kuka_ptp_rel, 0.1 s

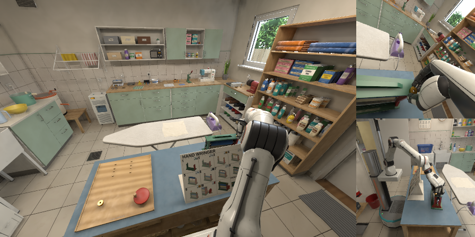R joints 43 36 76 -1 37 -23, 646 -491 202, -1 0 -100, 82 -57 -1, 20, tips 26 45 177, 28 90 178, 5 84 178, -14 60 88, -31 58 79. Torso joints 587. Base. Camera 29 135 816, 83 -18 -53, -21 -98 0

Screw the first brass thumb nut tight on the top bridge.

GRIP(4.3)
SET_thumb({thumb_x 0.4, thumb_y -9.5, thumb_z 2.7})
SET_index({index_x 0.4, index_y 6.0, index_z 1.6})
SET_middle({middle_x -1.9, middle_y 4.1, middle_z 1.6})
